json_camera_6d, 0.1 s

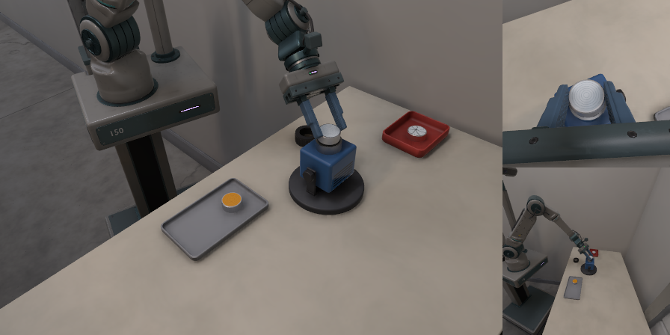R 149 -76 799, 35 93 -11, -92 31 -25, 42. Camera 637, -7 -75 -66
{"arm": {"position": [0.149, -0.076, 0.799], "rotation": [0.200, -0.194, -0.960, -0.916, 0.312, -0.254], "gripper": 0.042}}

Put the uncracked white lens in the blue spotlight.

{"arm": {"position": [0.150, -0.072, 0.802], "rotation": [0.207, -0.171, -0.963, -0.915, 0.314, -0.252], "gripper": 0.036}}
